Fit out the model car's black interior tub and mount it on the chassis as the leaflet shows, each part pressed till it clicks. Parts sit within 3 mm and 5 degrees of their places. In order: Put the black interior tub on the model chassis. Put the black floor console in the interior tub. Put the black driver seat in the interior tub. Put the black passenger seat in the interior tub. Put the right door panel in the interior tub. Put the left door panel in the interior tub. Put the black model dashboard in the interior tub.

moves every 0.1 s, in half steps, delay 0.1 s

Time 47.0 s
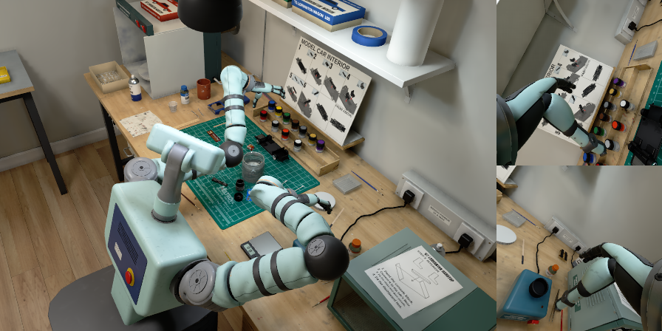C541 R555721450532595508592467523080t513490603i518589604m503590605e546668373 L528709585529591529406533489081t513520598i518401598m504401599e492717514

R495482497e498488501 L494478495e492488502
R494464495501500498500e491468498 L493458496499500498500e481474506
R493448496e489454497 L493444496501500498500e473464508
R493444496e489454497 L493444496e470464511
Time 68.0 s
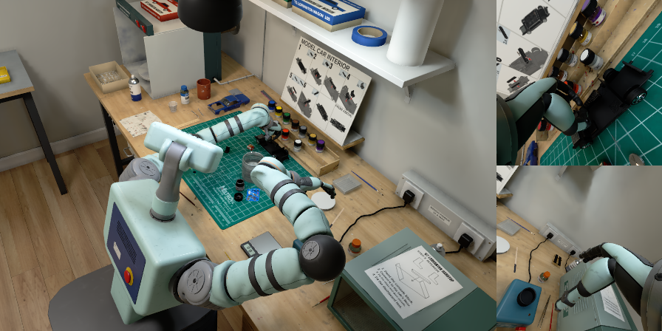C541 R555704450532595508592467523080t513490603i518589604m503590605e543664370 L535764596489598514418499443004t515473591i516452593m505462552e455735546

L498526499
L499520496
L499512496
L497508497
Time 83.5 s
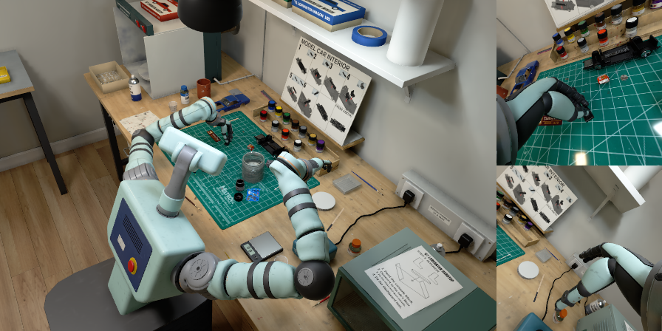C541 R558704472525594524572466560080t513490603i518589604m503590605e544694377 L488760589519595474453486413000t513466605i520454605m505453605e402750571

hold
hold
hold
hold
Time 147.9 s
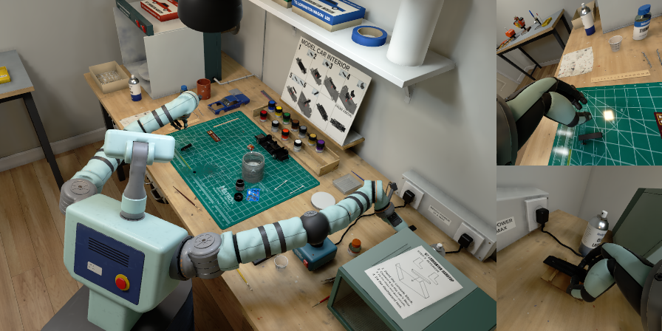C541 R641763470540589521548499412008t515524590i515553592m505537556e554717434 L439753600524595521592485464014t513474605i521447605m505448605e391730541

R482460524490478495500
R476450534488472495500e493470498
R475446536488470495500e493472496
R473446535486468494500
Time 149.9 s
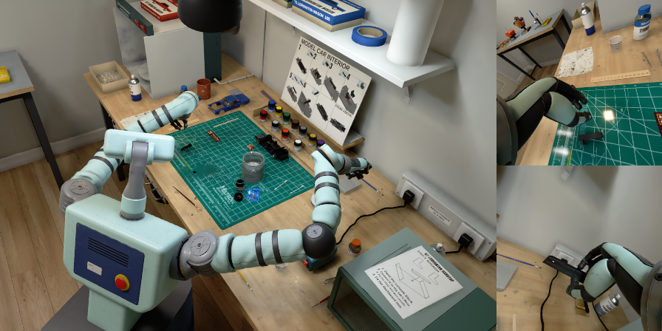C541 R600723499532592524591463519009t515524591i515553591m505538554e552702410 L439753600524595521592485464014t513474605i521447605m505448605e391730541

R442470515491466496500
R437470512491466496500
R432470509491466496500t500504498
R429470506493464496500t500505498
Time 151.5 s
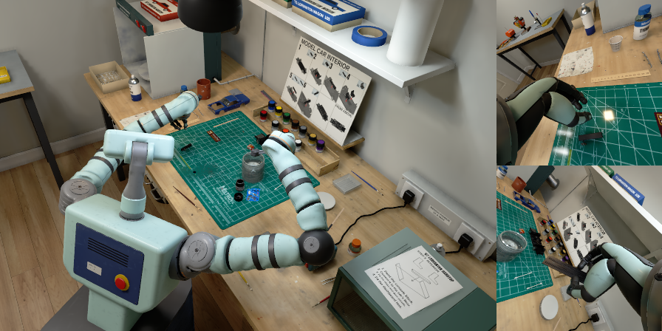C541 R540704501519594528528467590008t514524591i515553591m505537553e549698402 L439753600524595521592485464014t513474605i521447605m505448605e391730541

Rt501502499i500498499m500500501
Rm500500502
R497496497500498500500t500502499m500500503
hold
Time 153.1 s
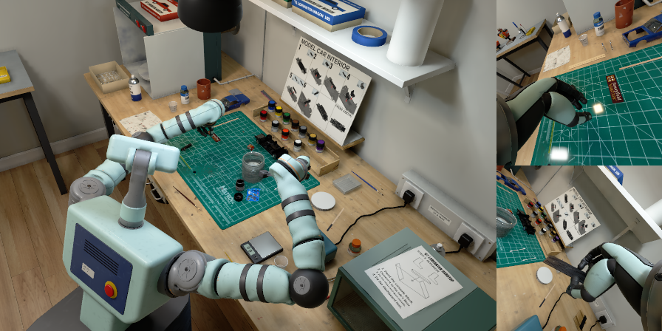C541 R550704472523594525544467584008t515524591i515553591m505537556e541698375 L469753588527595517584485448014t513474605i521447605m505448605e410730539

B504499482
B508498467
B510497455
B510497454
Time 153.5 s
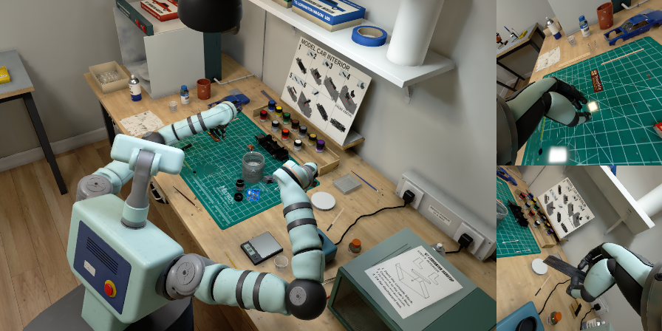C541 R555704463525594522550467580008t515524591i515553591m505537556e540697367 L484753585529595514579484441014t513474605i521447605m505448605e421730540

B508497465
B504498482
B503499486
B507500474
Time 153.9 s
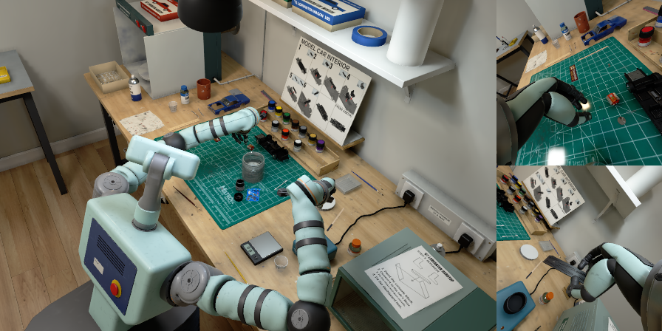C541 R564704450527594520557467575008t515524591i515553591m505537556e538698355 L504753578529595512574485434014t513474605i521447605m505448605e438730539

B511499460
B512498455
B511498461
B506499477
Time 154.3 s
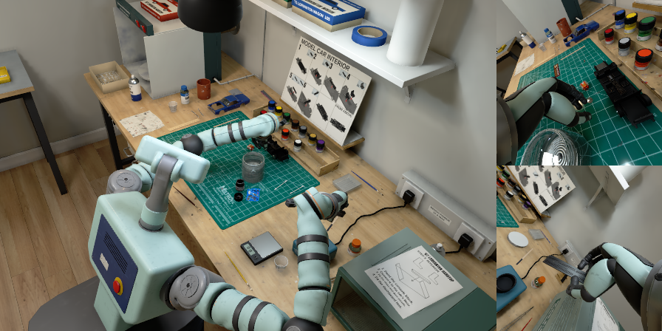C541 R572705435529594517566468568008t515524591i515553591m505537556e535698344 L527754569531595508566485426014t513474605i521447605m505448605e455730538

B502500489
B502500487
B504500482
B503500486
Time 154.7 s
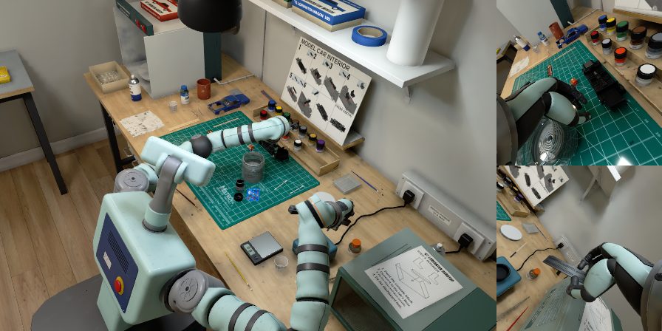C541 R572703428530594515569467565008t515524591i515553591m505537556e533697338 L535753564532595506562485423014t513474605i521447605m505448605e464730537

hold
hold
hold
hold
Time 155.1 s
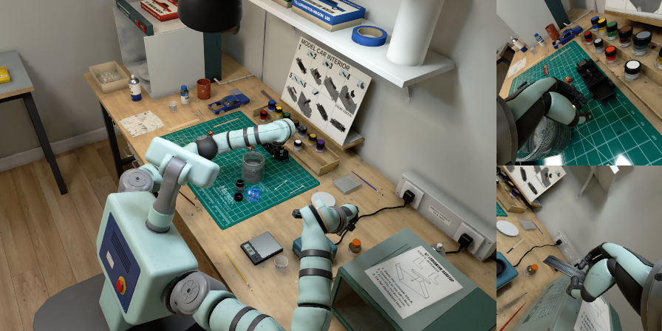C541 R574704426530594515570467564008t515524591i515553591m505537556e532698336 L539753562531595506561485422014t513474605i521447605m505448605e468730536

hold
hold
hold
hold
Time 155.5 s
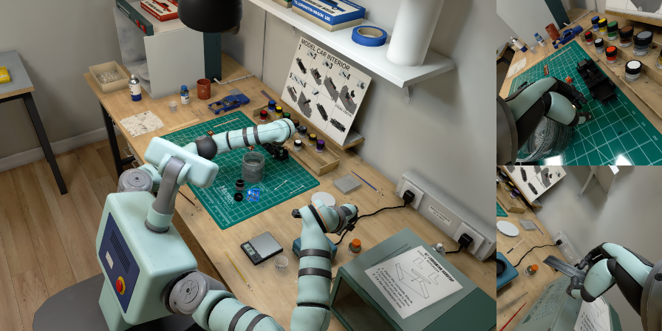C541 R574704426530594515570468564008t515524591i515553591m505537556e532698336 L539754562531595506561485422014t513474605i521447605m505448605e468730536

R496494501 L495494497m500499500
R499484513499494498500 L499490490496496495500t500501500
R502470529498484499500 L503484482492492488500
R503456547495476497500 L509476473490486480500
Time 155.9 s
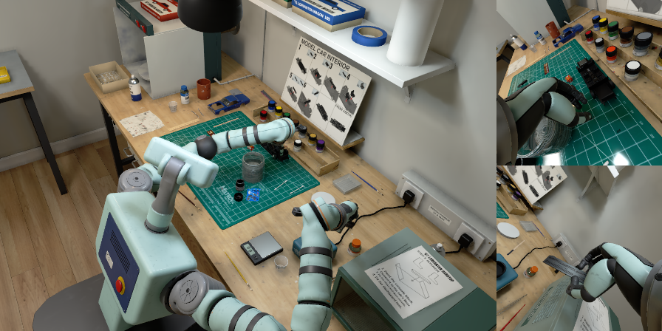C541 R575702428530594515567467566008t515524591i515553591m505537556e532697337 L540752561534594505562482423015t513474605i521447605m505447605e468729536

R502446558497468497500 L511468466487482477500
R501442560497464497500 L514464461482480474500
R496448557497464497500t500503498i501497499 L514464461480480473500
R488456553499464496500t500504498m500500499 L513464459480480474500
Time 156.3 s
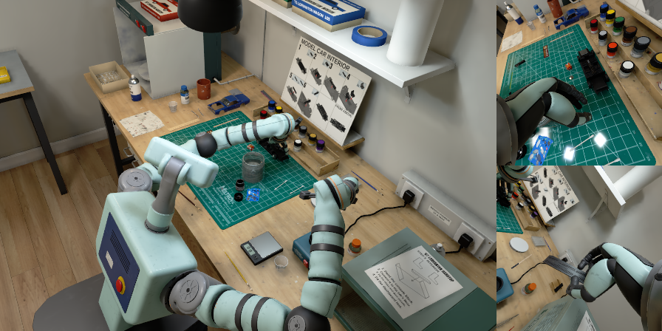C541 R575691440527594519549469582008t515524591i515553591m505537556e537691347 L544746554550587501566462435016t513475605i521447605m505447605e468726536

R482466547501464498500i501496498 L513462459478480475500
R473478535502464499500i500496498m500500498 L513462457477480478500
R464490527502462501500t500503499i500497499 L511462457477480478500
R460496522504462501500t500502499m500499500 L508460456477478479500
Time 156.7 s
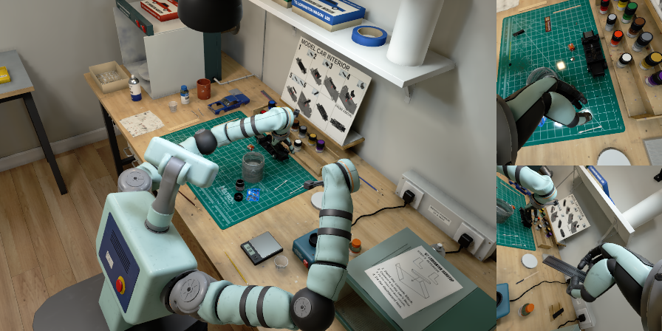C541 R571685450522594526524469592008t515524590i515553592m505537555e540688356 L548738545565576497566441454016t513475605i521447605m505447605e468722535

R459496522504464501500m500500501 L506462457474478482500
R459496522504464501500e508504514 L506462455472480483500
R457500523506464500500m500500501 L504462455472480483500
R454506515511466503500 L502462456473478485500
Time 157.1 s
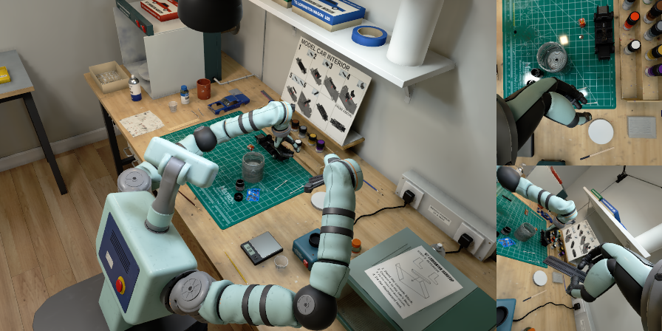C541 R562685455513593534498466594008t515524590i515553592m505537555e542690358 L551730535576565495563425478016t513475605i521447605m505447605e468718535

R453516509514466504500 L501462454471478487500
R449526502517468508500t500503499 L499460452470480490500
R447536497519470509500i501496498 L497462453469480492500
R446540493522470510500t500504498m500500499 L495462454469480492500
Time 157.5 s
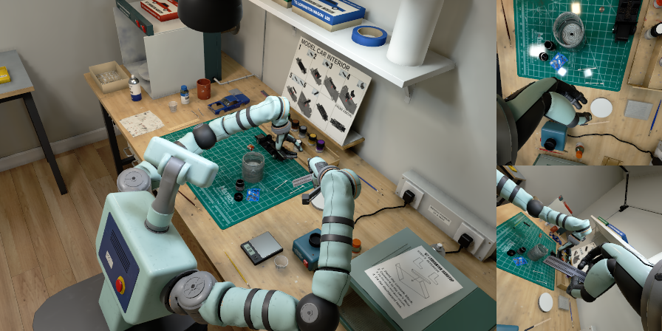C541 R551690457500589546476456586008t515524590i515553592m505537556e543694356 L551722525582557495557418505016t513475605i521447605m505447605e468715534

R443544491524472510500i501495498m500501498e509554474 L495462454469480494500
R443548489524474510500t500505498e517576479 L492466452468480497500
R443550489526474509500m500501498e523592487 L491466453466482499500
R445550489528476511500i500494497e520602490 L489466453466482499500
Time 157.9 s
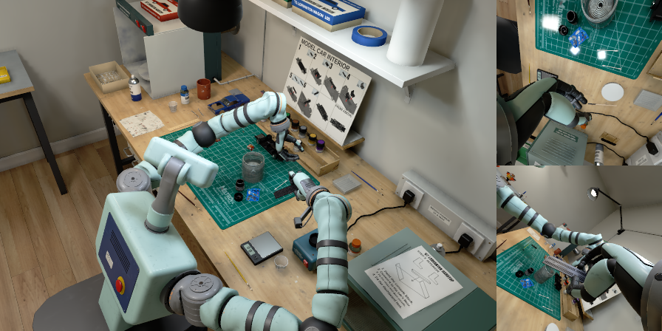C541 R539700456484579559463440571008t515524590i515553592m505538554e545706349 L551715514585553495551421534016t513475605i521447605m505447605e468712534

R448548486526478509500e515608496 L487468454467482501500
R461536488519484507500e510588499 L484468453466484504500
R473522491514490504500e505560503 L482470453466484506500
R482512497507494502500t500504498i501495498e504538507 L480474454467484507500
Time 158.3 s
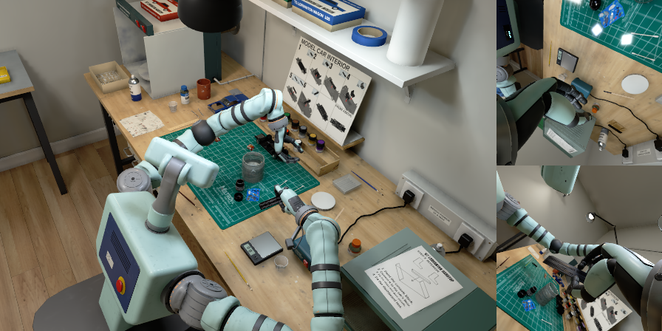C541 R529709454471567569459427554009t514524591i515553592m505538553e547726347 L548708503585553493546434559016t513475605i521447605m505447605e467711534

R491504498502498501500t500502499i501497499e503522510 L480472454467484507500
Rm500499502 L478476454467486509500
L477478455466486512500
Rm500499503 L475480457467488514500
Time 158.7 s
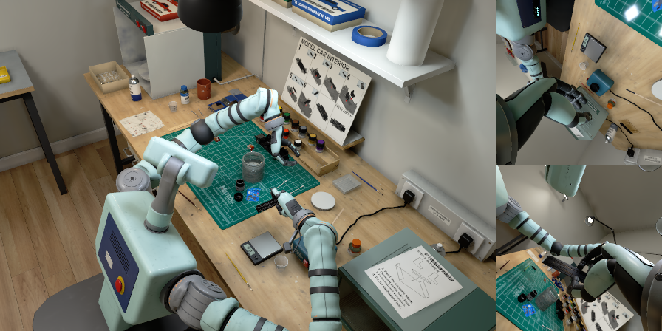C541 R528711453469565570459425551008t514524591i515553592m505538554e547731347 L544703493582556490541454579016t513475605i521447605m505447605e467710534

L473480458467488514500
L473482458467488516500
L471484458468490518500
L469486459470490517500
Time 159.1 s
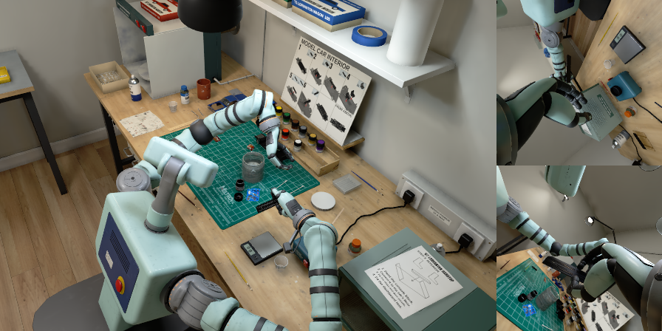C541 R528711453469565570459425551008t514524591i515553592m505537556e547731347 L539700483576563483537481591016t513475605i521447605m505447605e466711535

L467488459470492519500
L468490461469492522500
L469494463469492523500
L467498464471494523500
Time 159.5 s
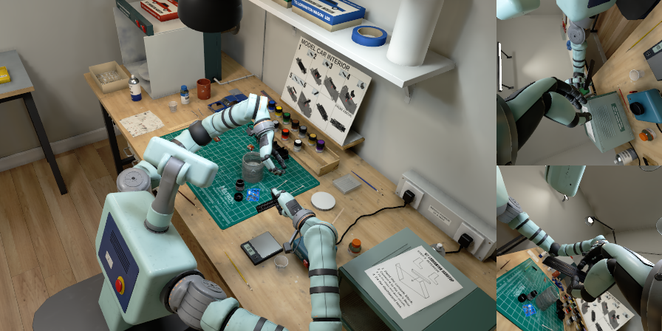C541 R528711453469565570458425551008t514524591i515553592m505537556e547731347 L532698474568569473531508595016t513475605i521447605m505447605e465713537

L465502464472496525500
L463504465472496525500
L463506467472496525500
L466506468474496526500
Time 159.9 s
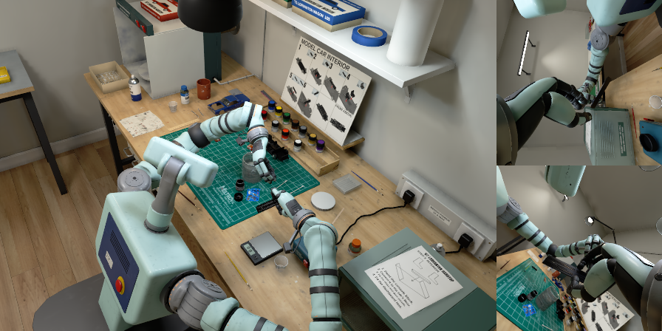C541 R528711453469565570458425551008t514524591i515553592m505537556e547731347 L524699466556573460523533592016t513475605i521447605m505447605e463717539

L468508470476496526500
L474506476481498520500
L482504487489500512500
L490502493493500506500
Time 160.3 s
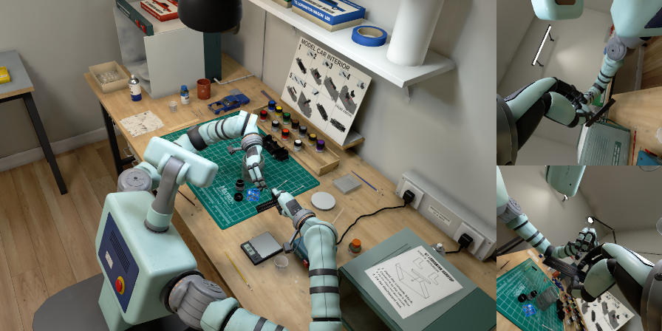C541 R528711453469565570458425551008t514524591i515553592m505537556e547731347 L518701459544574450513550586016t513475605i521447605m505447605e462722541

L494500495497500503500
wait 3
L496496501
hold
hold
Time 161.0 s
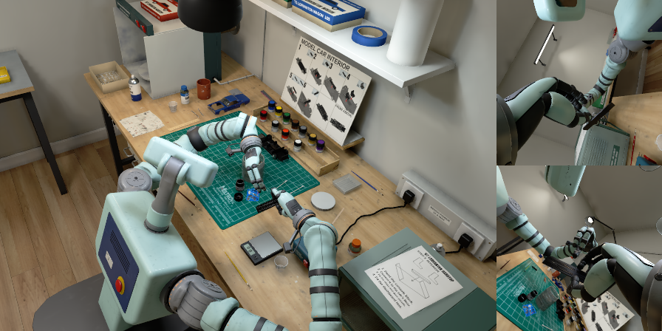C541 R528711453469565570458425551008t514524591i515553592m505537556e547731347 L518702459543574448512552584016t513475605i521447605m505447605e461723541

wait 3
R498500501 L498498501
hold
hold
R496496499
hold
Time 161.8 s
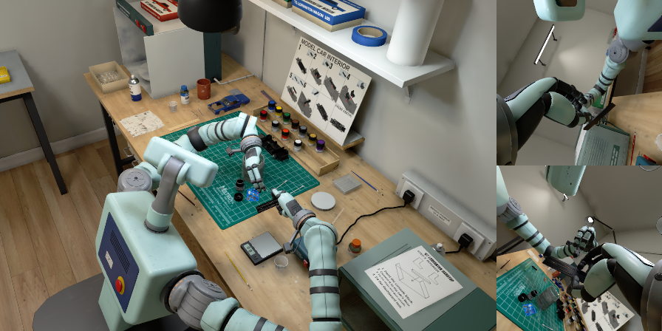C541 R528711453469565570458425551008t514524591i515553592m505537556e547731347 L518702459543574448512552585016t513475605i521447605m505447605e461723541

L496500499
L494516493496500499500
L492532486489502499500
L494540481489502497500e499548502
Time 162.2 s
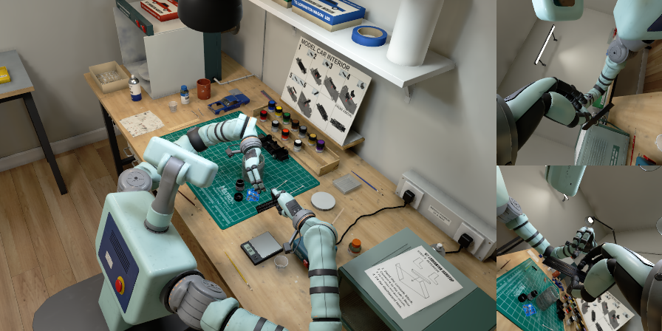C541 R528711453469565570458425551008t514524591i515553592m505537556e547731347 L517703458543573447512553584016t513475605i521447605m505447605e461725541

L498538480491500496500
L503528480
L506518484
L504508491500502500500
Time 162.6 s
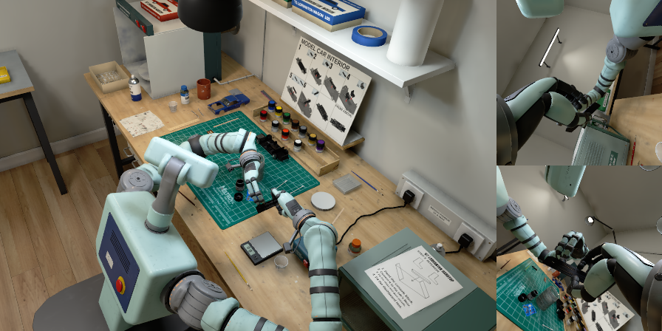C541 R528711453469565570458425552008t514524591i515553592m505537556e547731347 L518712454544569442514558580016t513475605i521447605m505447605e461733541

hold
L498498501
Lt500497500i499503500m500502500
Lt500494500i499505500m500505500
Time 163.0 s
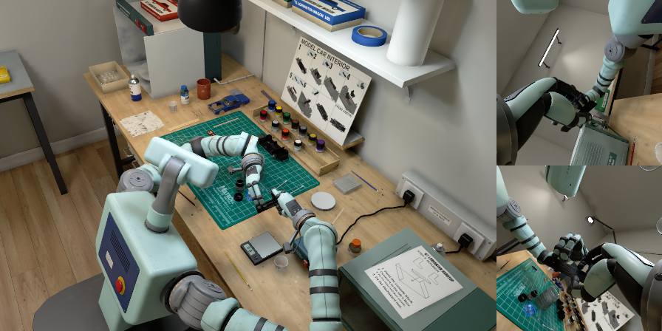C541 R528711453469565570458425551008t514524591i515553592m505537556e547731347 L519713453543569442514558580016t513475605i521447605m505447605e462734540

Li500506500
Lt500495500i500506500m500505500
Lt500495500i500506500m500505500
Lt500495500i500506500m500505500
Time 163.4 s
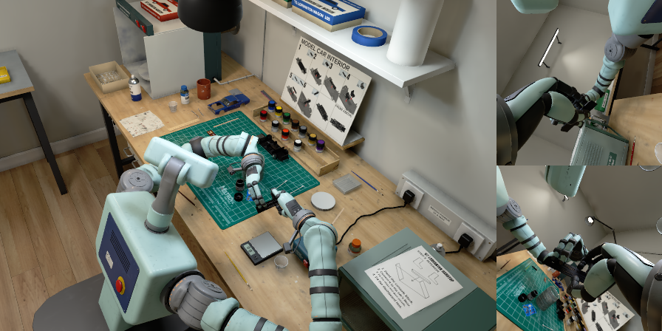C541 R528711453469565570458425551008t514524591i515553592m505537556e547731347 L519713453543569442514558580004t513469605i520453606m505452605e462734540

Lt500495500m500505500
Lt500497499m500501499
Lt501493497i498504498m500502498
Lt501489495i498505497m500503497
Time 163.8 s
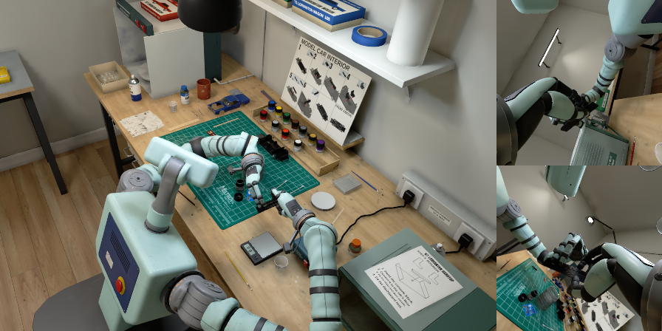C541 R528711453469565570458425551008t514524591i515553592m505537556e547731347 L519713453543569442514558580000t513467605i521456606m505455605e462734540

hold
Rt501501500i500498499 Lt501488496i499506498m499505498
Rt500501500i500499500 Lt501489496
Rt500499500i500501500 Li498507498
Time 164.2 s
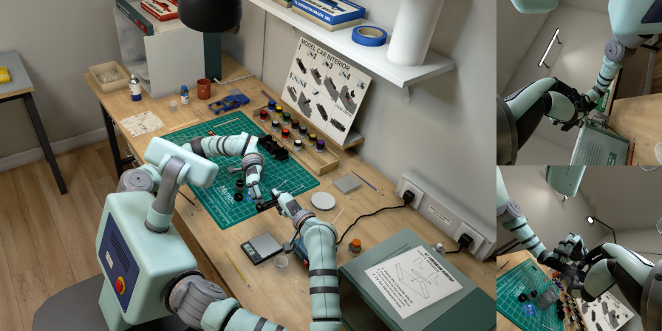C541 R528711453469565570458425551008t515524591i515553592m505537556e547731347 L519713453543569442514558580000t513466604i521456606m505455605e462734540

Ri500502500
Rt500498500i500503500
Rt499497500i500503500
Rt499494500i499506500m500500501
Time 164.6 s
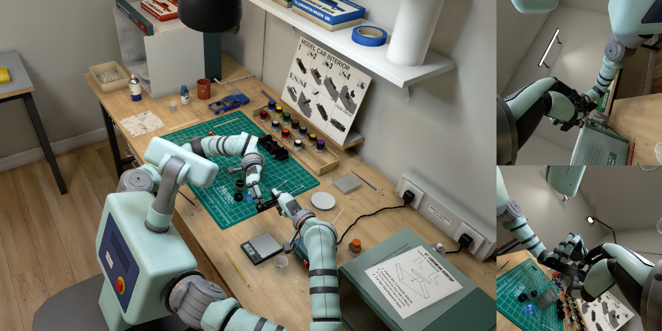C541 R528711453469565570458425551011t515523591i515555592m505537556e547731347 L519713453543569442514558580000t513466604i520457606m505456605e462734540

Ri499506500m500500503
Rm500500504
Rm500500504
R499494496m500500503
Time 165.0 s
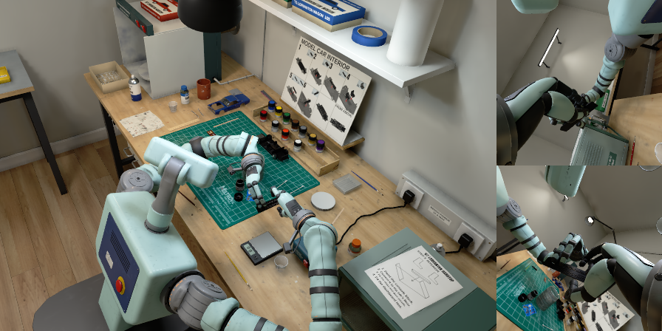C541 R528711453469565570458425551019t514517591i514561592m505537560e547731347 L519713453543569442514558580000t512466604i520457606m505456605e462734540

R504484484m500500502e500508500
R509474474e499512498
R512470469e498510499
R510470470e498510501
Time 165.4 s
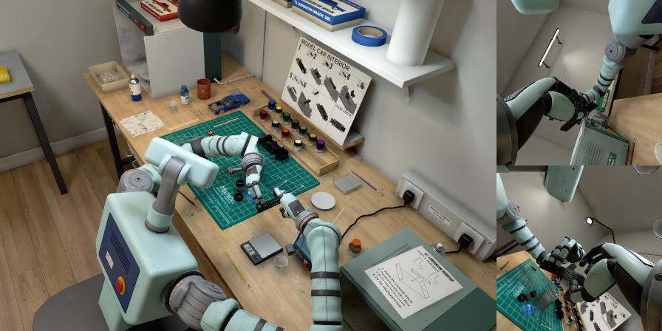C541 R530708450469565570458425552019t514517591i514562592m505537562e547732346 L519713453543569442514558580000t512466604i520457606m505456605e462734540

R503480482e501510504
hold
R498496501
hold
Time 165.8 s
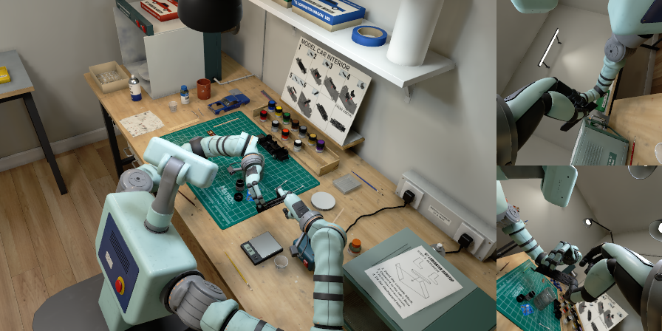C541 R531705446469565570459425552019t514517591i514562592m505537562e546733346 L519713453543569442514558580000t512466604i520457606m505456605e462734540

hold
hold
R494498493495502497500 L504498513501494504500
R489496484488506495500e494484487 L511502530505488511500
